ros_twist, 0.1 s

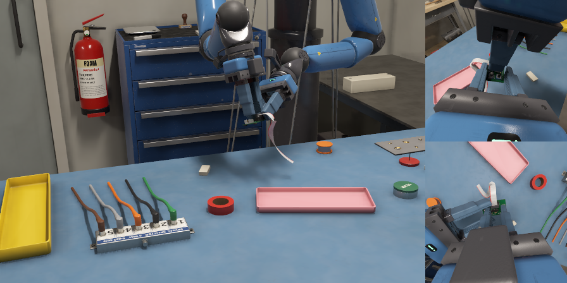R 437 196 174, 9 31 -95, 99 -8 7, 22. L 416 201 156, 91 8 -41, -6 -95 -31, 39. Camera 1435 853 525, -74 -58 -34, -61 79 -3

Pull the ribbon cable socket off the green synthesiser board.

right_twist: {linear: {x: 0.000, y: 0.006, z: -0.014}, angular: {x: 0.00, y: 0.00, z: 0.00}}
right_gripper: {position: 0.022}
left_twist: {linear: {x: 0.000, y: 0.000, z: 0.000}, angular: {x: 0.00, y: 0.00, z: 0.00}}
left_gripper: {position: 0.000}
